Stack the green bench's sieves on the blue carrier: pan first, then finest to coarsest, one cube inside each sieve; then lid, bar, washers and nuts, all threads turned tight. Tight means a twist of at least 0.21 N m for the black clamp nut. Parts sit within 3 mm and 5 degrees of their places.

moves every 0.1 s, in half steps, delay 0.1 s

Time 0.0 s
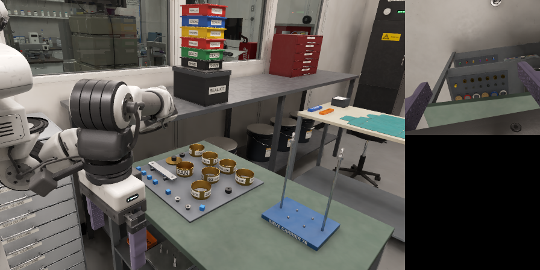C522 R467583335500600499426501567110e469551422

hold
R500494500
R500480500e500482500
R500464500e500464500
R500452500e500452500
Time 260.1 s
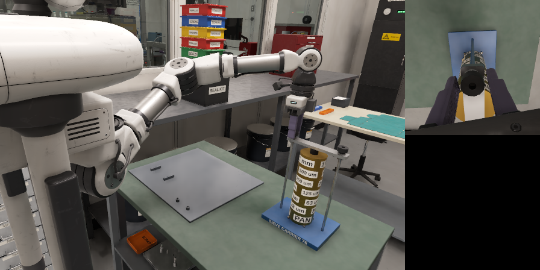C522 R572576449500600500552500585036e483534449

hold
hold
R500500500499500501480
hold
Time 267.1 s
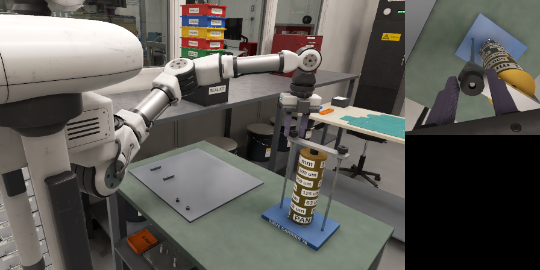C522 R572577449500600500600500498036e483534450

hold
hold
R500500500500500500480
hold
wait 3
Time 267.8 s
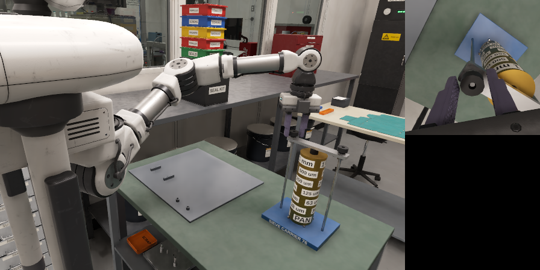C522 R572577449500600500600500498036e483534449

hold
R500500500500512500500
R500500500500554500500
R500500500500596500500
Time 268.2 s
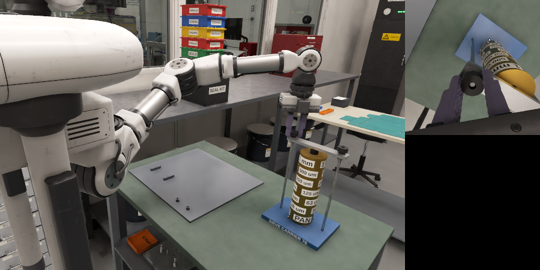C522 R572577449500600500600500495025e483534450

R500500500500616500500
R500500500501620501500
R501500499501620501500
R501500499501622501500
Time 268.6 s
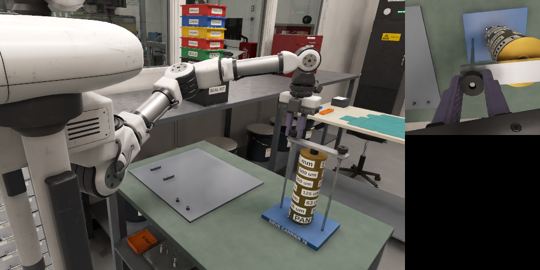C522 R572577449501600500570500428025e484538451

R501500499500622500500
R501500499500622500500
R501500499500620500500
R501500499501620501500
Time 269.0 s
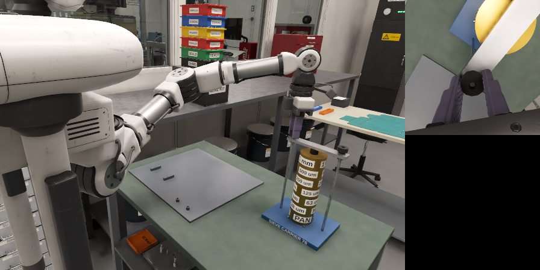C522 R572577449500600500490500400025e485541452

R500500500501622501500
R500500500501622501500
R501500499501620501500
R501500499501620501500
